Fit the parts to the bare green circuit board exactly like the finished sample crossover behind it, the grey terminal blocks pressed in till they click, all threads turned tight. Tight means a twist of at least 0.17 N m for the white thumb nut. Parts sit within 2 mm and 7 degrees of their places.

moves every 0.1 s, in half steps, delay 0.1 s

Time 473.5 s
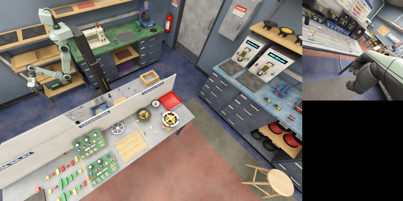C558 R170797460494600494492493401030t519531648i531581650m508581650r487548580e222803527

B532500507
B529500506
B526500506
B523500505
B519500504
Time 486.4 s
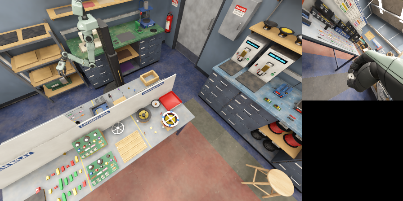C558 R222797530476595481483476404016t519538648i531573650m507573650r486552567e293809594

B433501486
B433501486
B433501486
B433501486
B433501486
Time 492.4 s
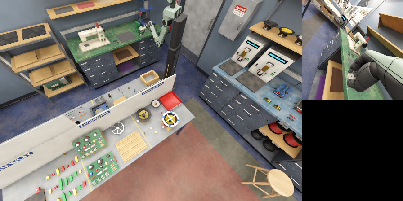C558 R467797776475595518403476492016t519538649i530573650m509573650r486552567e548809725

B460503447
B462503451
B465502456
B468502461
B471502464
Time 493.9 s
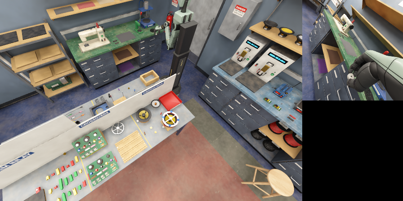C558 R532797783484595526407476527017t519538649i530573650m509573650r486552567e589809706

hold
hold
hold
hold
hold
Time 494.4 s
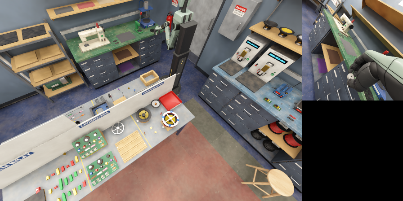C558 R532797783484595526407477528017t519538649i530573650m509573650r486552567e590809706

B499500500
B496500501
B491500502
B486500503
B482500506
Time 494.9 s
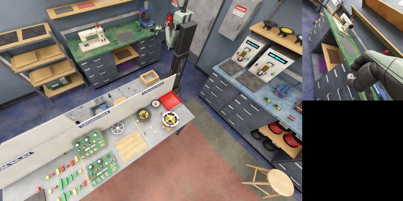C558 R534798783484595526407477528017t519538649i530573650m509573650r486552567e591809705

B478500508
B473499509
B469499510
B465499510
B461499509
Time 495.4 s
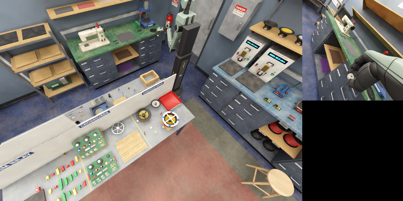C558 R540798771484595526407477528017t519538649i530573650m509573650r486552567e598809693

B457499509
B454498509
B451498509
B447498507
B444498505
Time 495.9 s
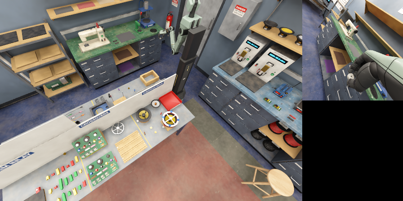C558 R551797749483595526406477526017t519538649i530573650m509573650r486552567e610809673

B442498504
B441499503
B439499503
B437499504
B436499504
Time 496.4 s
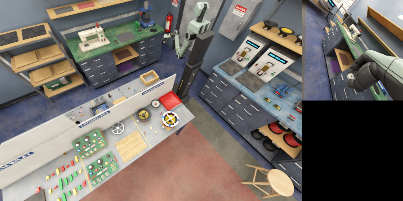C558 R566797720483595525406477524017t519538649i530573650m509573650r486552567e627809645

B434499504
Ri499494498 B434499504
B434499504
B434499504
Rt499508498i500496499m499496498 B434499504
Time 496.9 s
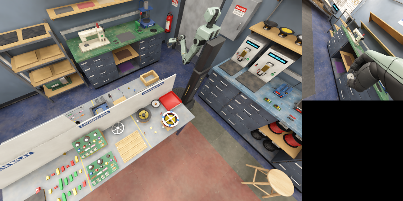C558 R585797689482595525405477522017t519538649i530573650m509573650r486552567e647809615

B436499503
B437499503
Rt500508498 B437499503
B439499503
B441499503
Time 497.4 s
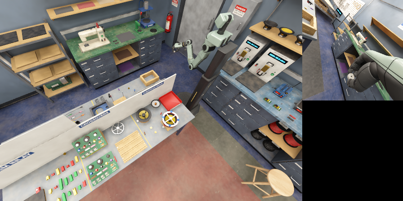C558 R604797658482595525405477520017t518537649i531573650m508573649r486552567e668809586

B444499503
B446500503
B449500502
B452500503
B456500503
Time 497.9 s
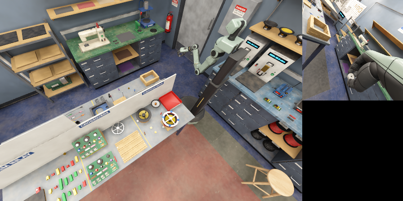C558 R621797633481595525405476518017t518537649i531573650m508573649r486552567e686809561

B459500503
B463500503
B467500503
B471500502
B475500502
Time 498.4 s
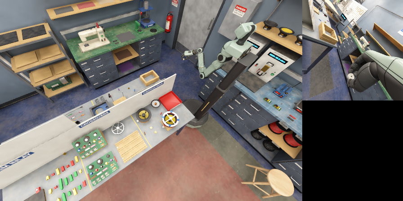C558 R632797616481595524404476517017t518537649i531573650m508573649r486552567e699809544

B479500502
Rt502508498i499495499 B484500502
B488500501
B493500501
hold
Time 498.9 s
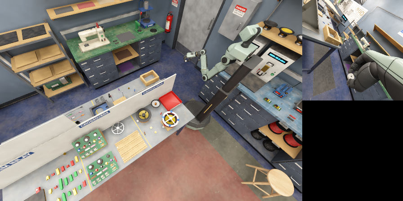C558 R640797606481595524404476517017t519537649i531573650m508573649r486552567e705809536

hold
B500500500
B499500499
B497500498
B494500496
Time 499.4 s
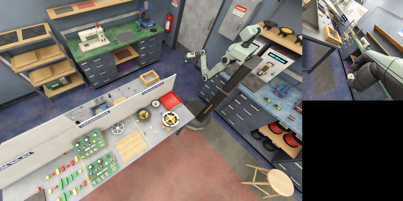C558 R640797606481595524404477517017t519537649i531573650m508573649r486552567e706809535

B491500493
B489500489
B486500487
B483500485
B480500482
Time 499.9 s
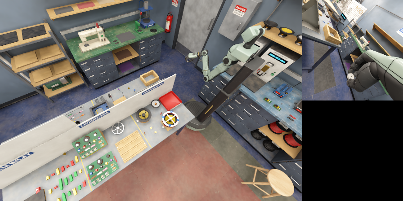C558 R646797604482595525405477520017t519537649i531573650m508573649r486552567e710809532

B478501480
B475501478
B473501477
Rt500508498i499495498m500497499 B470501475
R502500499 B467501473
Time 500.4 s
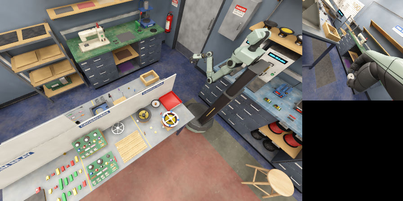C558 R663797600484595526407477527017t519537649i531573650m508573649r486552567e721809523

B465501471
R502498499 B463501469
B460501467
B458502465
Rt500509498 B456502462
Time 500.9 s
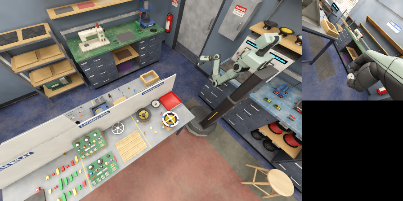C558 R687797591487595528410477538017t519537649i531573650m508573649r486552567e736809507

B454502462
B451502461
Rt501510497i499495498m500496498 B449502459
B448502457
B446502455
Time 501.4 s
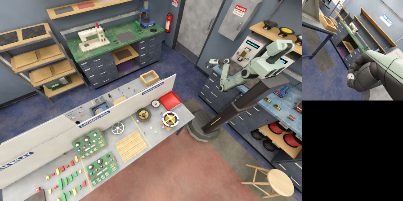C558 R717797574491595529417477551017t518537649i531573650m508573649r486552567e753809485

R500500500 B445503454
B443503452
B442503453
B440503452
B439503450
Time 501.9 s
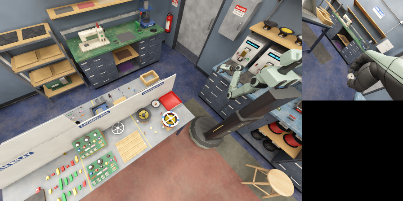C558 R750797549497595531428476565016t519538648i531573649m508573649r486552567e768809455

B437503448
B437503448
B436504447
B435504446
B434504446
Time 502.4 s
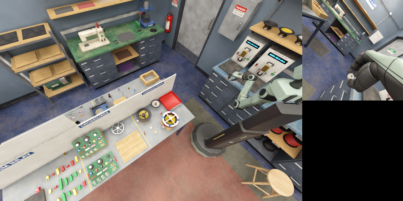C558 R779797515503595531443476578016t519538648i531573649m508573649r486552567e778809419

B433504446
B433504445
B433504445
B432504445
B432504445
